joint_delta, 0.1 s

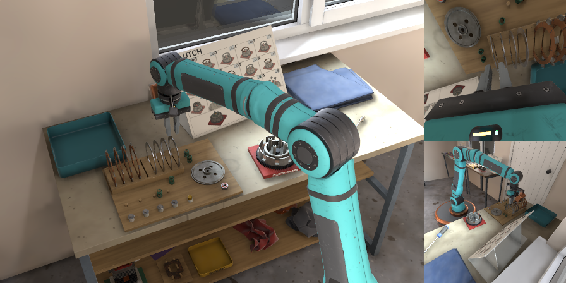R joints 1 14 88 1 78 18, 801 -14 152, 1 2 -100, 33 94 2, 16. Camera -161 671 1103, 57 -50 -65, -68 -74 -2

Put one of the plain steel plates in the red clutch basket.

R500502512500486500500
